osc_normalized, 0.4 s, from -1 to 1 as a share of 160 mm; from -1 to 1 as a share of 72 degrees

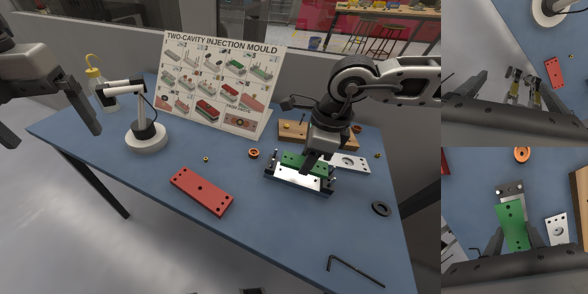R 379 -232 924, -1 1 -100, 89 -46 -1, 45. L 350 250 1071, 0 0 -100, 20 -98 0, 110. Base. Camera 121 -5 1254, 70 -5 -71, -6 -100 0

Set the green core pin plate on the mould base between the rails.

[0.026, -0.011, -0.165, -0.001, -0.003, 0.000, 0.36, 0.000, 0.000, 0.000, 0.000, 0.000, 0.000, -1.00, 0.000, 0.000, 0.000]
